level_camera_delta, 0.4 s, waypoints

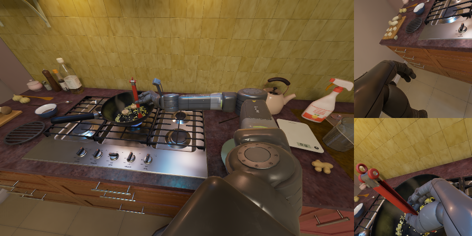R -205 380 557, -93 37 1, 3 5 100, 6, tips 15 35 124, 24 56 125, 6 58 125, -10 43 56, -22 42 51. L -485 345 -21, 0 100 0, 72 0 -70, 68, tips 15 -5 125, 24 -88 125, 7 -89 126, -10 -41 66, -22 -39 59. Base. Head -46 42. Camera 569, 0 67 74, 100 0 0

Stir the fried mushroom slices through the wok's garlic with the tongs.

R471498453500500500494t503514495i498492498m500493496r500500500l500500500 L500500499500500500501t500500500i500500500m500499500r500499500l500500499 B500500500
